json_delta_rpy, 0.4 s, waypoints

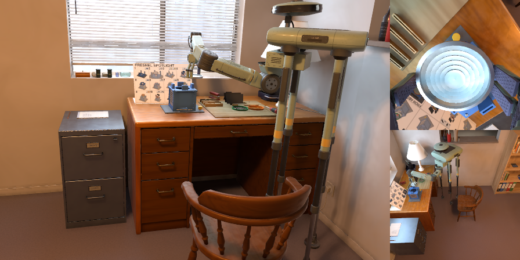R 735 -97 226, -1 -1 -100, 5 100 -1, 111. Base. Camera -252 1900 576, 41 -86 -31, -89 -45 5

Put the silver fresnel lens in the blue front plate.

{"arm": {"position": {"x": 62.7, "y": 31.0, "z": -19.4}, "rotation": {"roll": 0.5, "pitch": -0.5, "yaw": 0.0}, "grip": 0.85}}
